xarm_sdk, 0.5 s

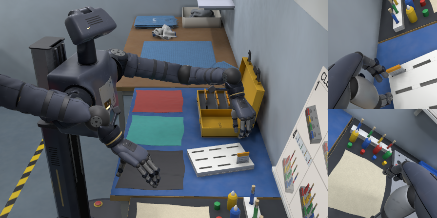R 367 -395 211, 0 0 -100, 100 0 0, 96, tips 15 -12 123, 21 106 124, 4 106 125, -13 107 122, -28 104 102. L 636 63 124, 0 0 -100, -61 79 0, 28, tips 15 -25 125, 24 -68 126, 6 -68 125, -10 -40 66, -21 -39 60. Base. Camera 681 -1268 946, -22 85 -48, 97 25 -1
right.set_servo_cartesian([366.9, -395.0, 211.2, -180.0, 0.0, 90.0])
right.set_gripper_position(850)
right.move_thumb(14.9, -12.0, 123.1)
right.move_index(21.1, 105.6, 124.2)
right.move_middle(3.9, 106.3, 125.3)
right.move_ring(-12.5, 106.7, 121.6)
right.move_little(-28.2, 104.4, 102.2)
left.set_servo_cartesian([635.6, 63.0, 124.3, -180.0, -0.1, -142.4])
left.set_gripper_position(251)
left.move_thumb(14.6, -24.9, 124.6)
left.move_index(24.3, -68.5, 125.6)
left.move_middle(6.3, -68.0, 125.2)
left.move_ring(-10.3, -40.5, 66.2)
left.move_little(-21.1, -38.8, 59.9)
base.move(0.0, 0.0, 0.0)

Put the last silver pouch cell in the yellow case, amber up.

right.set_servo_cartesian([366.9, -395.2, 211.1, -180.0, 0.0, 90.0])
left.set_servo_cartesian([661.7, 7.2, 81.5, -179.7, -0.3, -151.8])
left.move_thumb(14.7, -24.8, 124.6)
left.move_index(24.2, -68.5, 125.6)
left.move_middle(6.3, -68.1, 125.2)
left.move_ring(-10.3, -40.5, 66.3)
left.move_little(-21.3, -39.2, 59.5)
